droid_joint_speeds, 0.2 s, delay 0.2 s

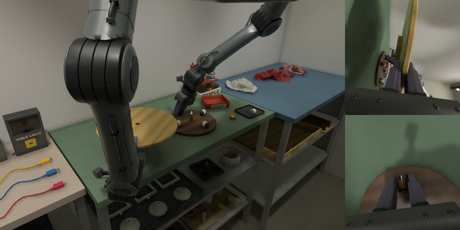R joints 43 23 -99 74 -19 -37 -83, 442 -62 39, 37 17 -91, 32 -95 -5, 27. L joints -45 23 -19 72 14 66 -75, 142 255 117, 92 -40 0, 0 1 100, 14. Torso joints 712. Base. Camera -534 423 569, 81 -37 -45, -42 -91 1

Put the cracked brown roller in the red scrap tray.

[0.06, 0.12, 0.07, 0.26, -0.14, -0.13, 0.07, 0.77, 0.00, 0.00, 0.00, 0.00, 0.00, 0.00, 0.00, 1.00, 0.000, 0.000, 0.000, 0.00]
